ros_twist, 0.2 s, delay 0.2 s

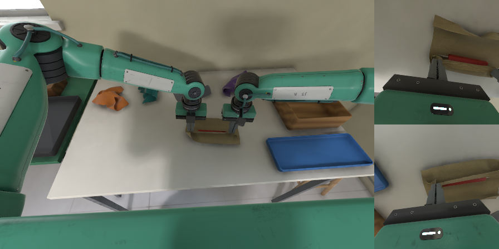R 489 -208 46, -8 1 -100, 12 99 0, 2. L 507 -38 45, -8 1 -100, -11 -99 0, 2. Head -3 53. Camera 129 -5 573, 60 -3 -80, -5 -100 0

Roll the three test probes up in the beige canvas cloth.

right_twist: {linear: {x: -0.002, y: 0.000, z: 0.001}, angular: {x: 0.00, y: 0.00, z: 0.00}}
right_gripper: {position: 0.000}
left_twist: {linear: {x: -0.002, y: 0.000, z: 0.001}, angular: {x: 0.00, y: 0.00, z: 0.00}}
left_gripper: {position: 0.006}
head: {pan: 0.00, tilt: 0.00}
